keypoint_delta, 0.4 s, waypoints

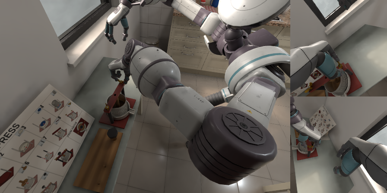R -143 390 750, 0 100 -1, -87 0 -50, 41, tips 21 27 153, 30 89 154, 6 89 154. L -127 530 557, 0 100 0, 93 0 -36, 20, tips 22 -30 153, 23 -86 154, 9 -56 78. Base. Camera 715, 2 77 64, 100 -2 0

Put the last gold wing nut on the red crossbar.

R500500500504500502496500498t500500500i500500500m500500500 L499501500506499499497500502t500504500i499496500m500501501 B501500500
